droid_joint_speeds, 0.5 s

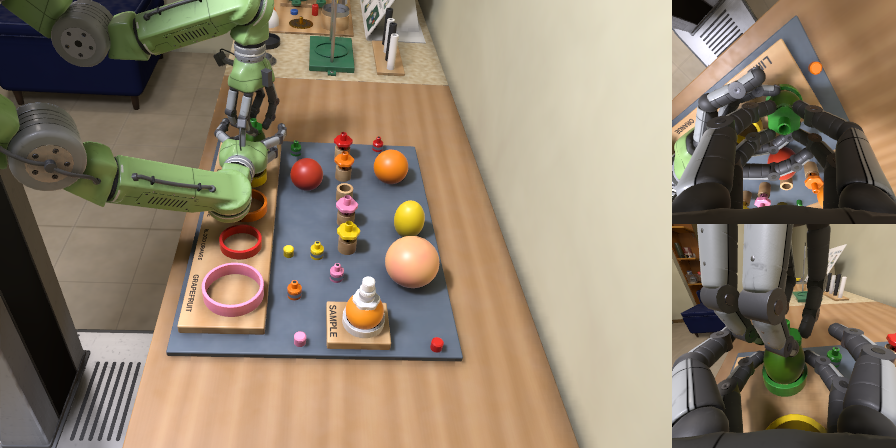R joints -27 -17 57 23 119 -69 -8, 412 205 944, 9 99 -10, 100 -9 0, 100, tips 19 -59 147, 18 58 147, -18 30 149, -18 -31 150. L joints 2 -35 70 74 54 -140 -74, 412 210 965, 1 0 -100, 59 81 0, 17, tips 19 16 145, 18 -16 146, -18 -17 145, -18 18 146. Torso joints 819. Base. Camera 519 -843 1604, 6 76 -65, 100 -3 6

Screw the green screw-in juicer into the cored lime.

[0.00, 0.00, 0.00, 0.00, 0.00, 0.00, 0.00, 0.20, 0.000, 0.000, 0.000, 0.000, 0.000, 0.000, 0.000, 0.000, 0.000, 0.000, 0.000, 0.000, 0.01, 0.19, -0.33, 0.23, 0.18, -0.22, -1.80, 0.98, 0.000, 0.000, 0.000, 0.000, 0.000, 0.000, 0.000, 0.000, 0.000, 0.000, 0.000, 0.000, 0.000, 0.000, 0.000, 0.000]
